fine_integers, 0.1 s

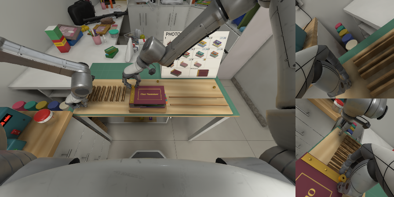R 510 85 113, 1 -1 -100, -1 100 -1, 19, tips 16 33 134, 25 68 135, 7 68 135, -11 45 65. L 431 385 23, 0 0 -100, 0 -100 0, 0, tips 17 -43 132, 18 -60 133, 7 -47 79, -11 -44 69. Base. Head 0 55. Camera 126 0 536, 57 0 -82, 0 -100 0
51026,8450,11338,-103,31290,-100,1858,1572,3323,13399,2519,6797,13494,654,6806,13480,-1092,4510,6534,43105,38521,2315,31399,-14,71,0,1747,-4302,13233,1802,-5959,13332,673,-4706,7899,-1071,-4374,6949,0,0,0,-5,9586

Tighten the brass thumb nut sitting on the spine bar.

51126,8418,11248,-8089,30316,-50,1984,1613,3285,13318,2529,6872,13495,655,6790,13469,-1092,4410,7034,43077,38586,1794,31407,-14,-10,312,1666,-3656,13414,1700,-6562,13521,670,-4706,7909,-1069,-4373,6923,0,-5,0,-9,9576
